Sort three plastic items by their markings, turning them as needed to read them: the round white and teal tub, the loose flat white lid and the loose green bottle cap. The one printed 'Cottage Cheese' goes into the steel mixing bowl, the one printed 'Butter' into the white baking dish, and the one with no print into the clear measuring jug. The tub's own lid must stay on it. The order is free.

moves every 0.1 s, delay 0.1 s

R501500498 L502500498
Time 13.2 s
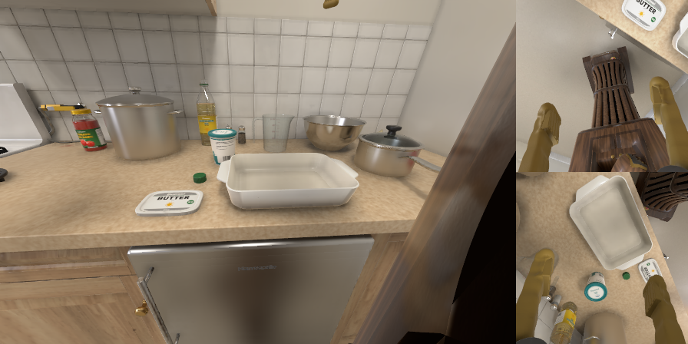C526 R530463363501600498436499423100e524406286 L442474289499600500564501576100e456410212 E451526

R502502499 L501501498
R502508499e493517514 L501508498e490521515
R501517499e493526514 L501517498e490530515
R501526498e493533514 L502526498e490538515
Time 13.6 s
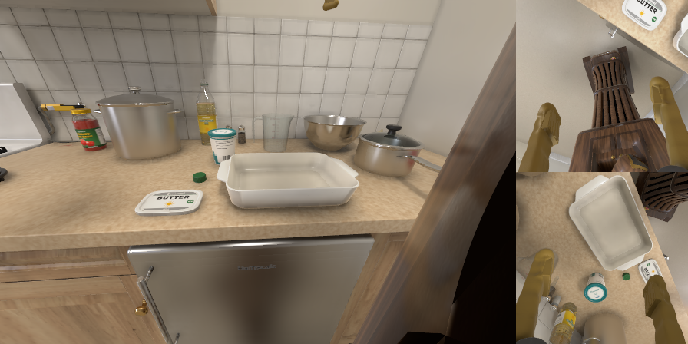C526 R530463363501600498436499423100e524405286 L442474289500600500564501576100e456409212 E451526

R501532499e492536514 L502532499e490540515
R502531499e492535514 L502531499e490540515
R502528499e492535514 L501528499e490539515
R501525498e493534513 L501525498e490539514
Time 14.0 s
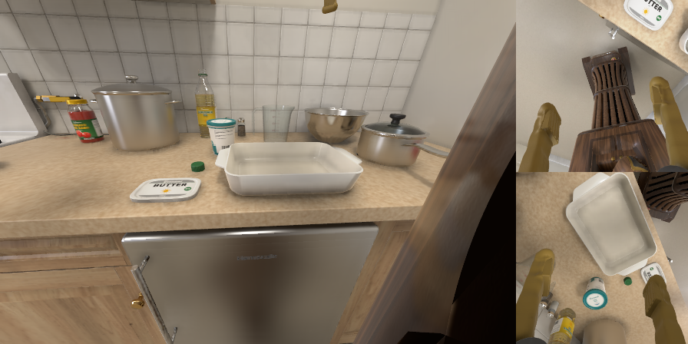C526 R530465363502600498436499423100e523405286 L442476289500600500564501576100e456409212 E451526

R501525498e493535513 L501525498e490539514
R501524498e493535513 L501525498e491539514
R501519499e494534513 L502520498e491539514
R502511499e494526513 Le492530514
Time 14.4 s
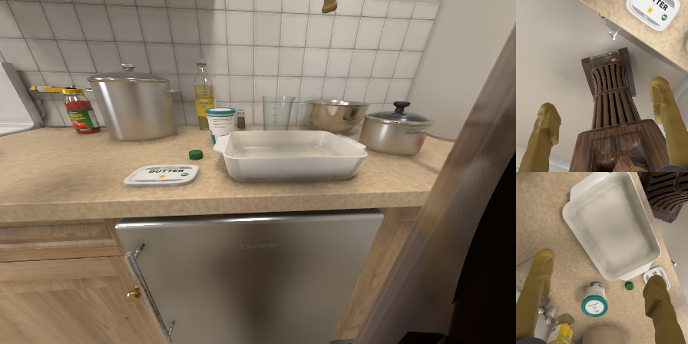C526 R530464363501600498436499423100e523405286 L442475290500600500564501577100e456409212 E451526

L502504498
hold
hold
R501501499
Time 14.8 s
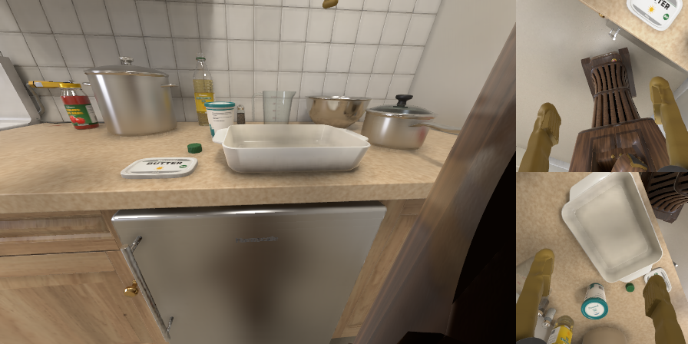C526 R530462364501600498436499423100e523406287 L442474290500600500564500576100e456410212 E451526

hold
hold
E546500
hold
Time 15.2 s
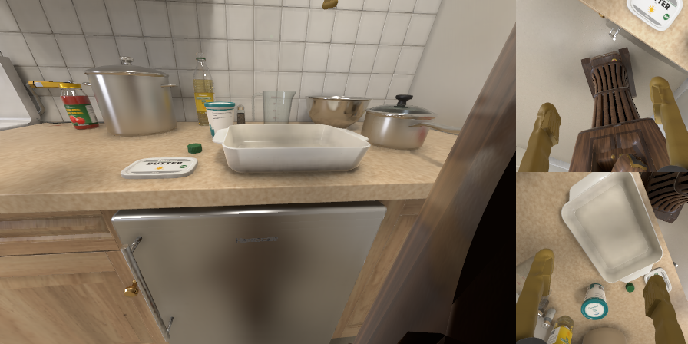C526 R531463363501600498435499424100e524406286 L442474290500600500565501576100e456410212 E451526

hold
hold
hold
hold
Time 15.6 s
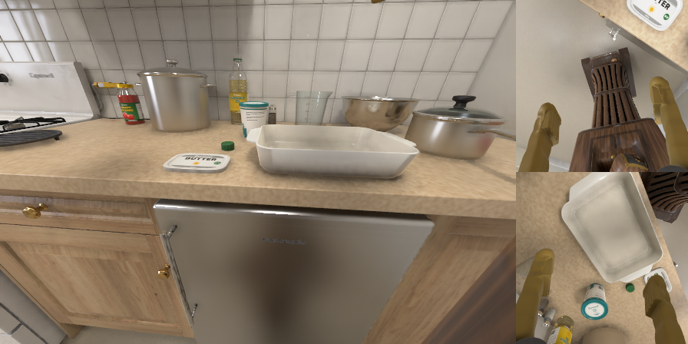C526 R551463358501600498424499435100e532406283 L452474298500600500576501565100e454410220 E460526

R493506497
R483514495500498500500
R468525492500495500500
R457532490501491500500
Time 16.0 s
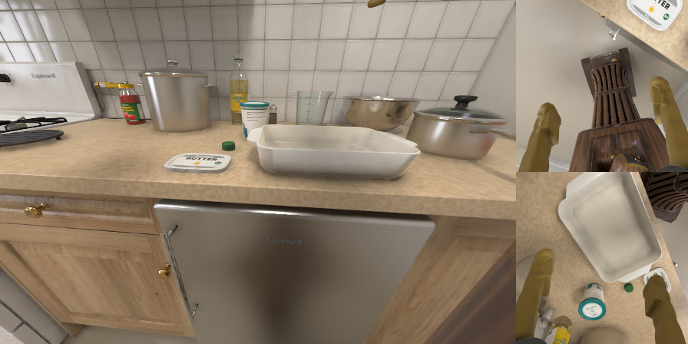C526 R547466357501600498425499434100e531406282 L452474298500600500576501565100e454410220 E460526

R450538489501487500500
R447541488501484500500e466519502
R445543488501483501500e468519504
R445543488500483501500e478515507
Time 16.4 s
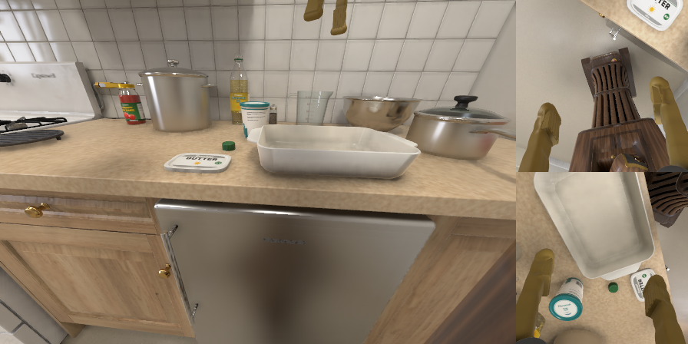C526 R531478354502600499436500423100e522409278 L452474298500600500576501565100e454410220 E460526

R445543488500482501500e491509512
R446542488501482501500e499507517
R446542488501482501500e499509522
R444541488501482502500e493514525
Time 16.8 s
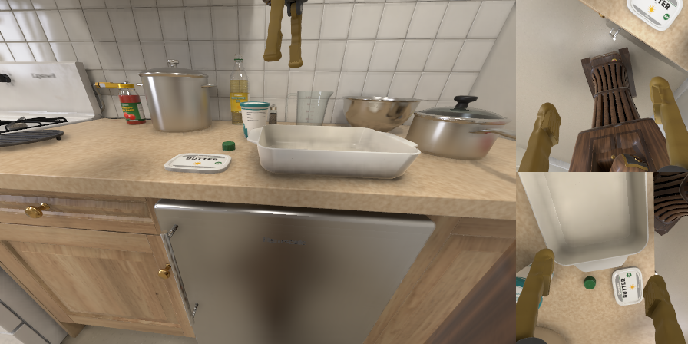C526 R512493350502600499453500412100e519410276 L452474298500600500576501565100e454410220 E460526

R444542488501482502500e488519529
R444542488501482502500e483524531
R445542488500482501500e478529531
R445542488500482501500e477532533
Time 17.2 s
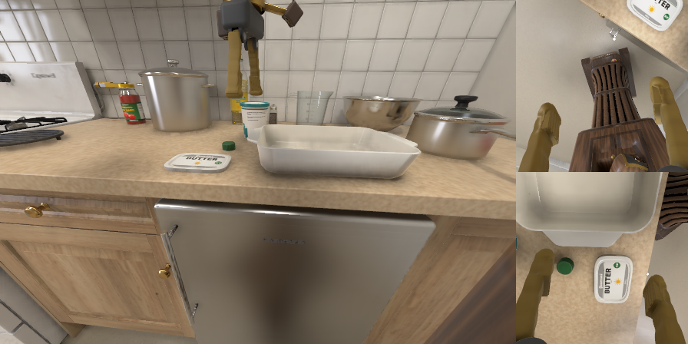C526 R493507346501600500472500404100e517412280 L452474298500600500576501565100e454410220 E460526

R446541489500484502500e474537531
R449539490501487502500e472539528
R458532491501492502500e475537525
R469524492500495501500e481532523
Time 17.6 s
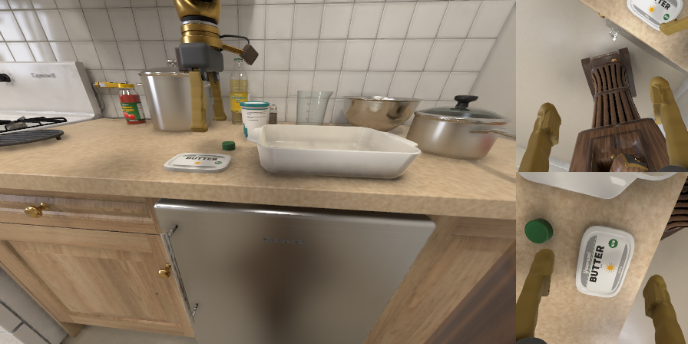C526 R475521343501600500489500401100e511420286 L452474298500600500576501565100e454410220 E460526

R483514495e488525520
Re492519517
R499501499
hold
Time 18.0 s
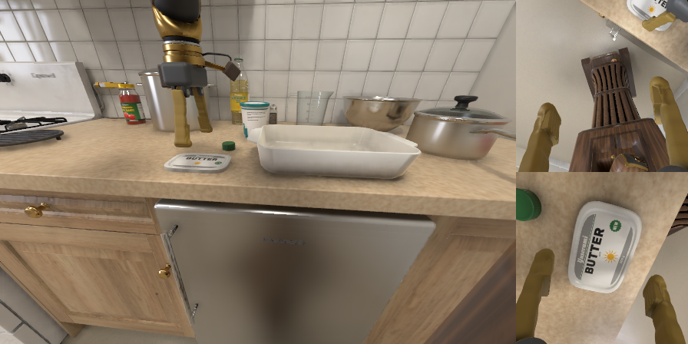C526 R469526342500600500492500400100e508425289 L452474298500600500576501565100e454410220 E460526

hold
hold
hold
R502498498
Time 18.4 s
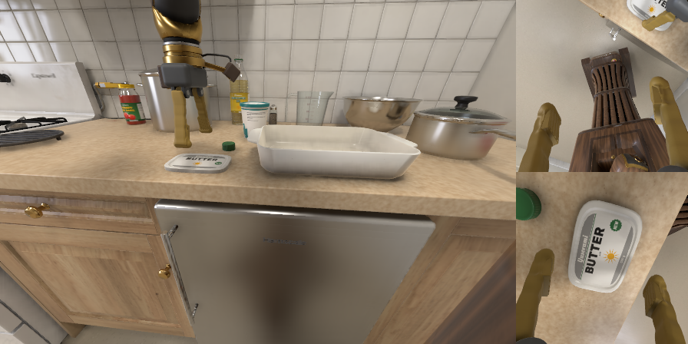C526 R469527342500600500492500400100e508425289 L452474298500600500576501565100e454410220 E460526

R503498497
hold
hold
hold
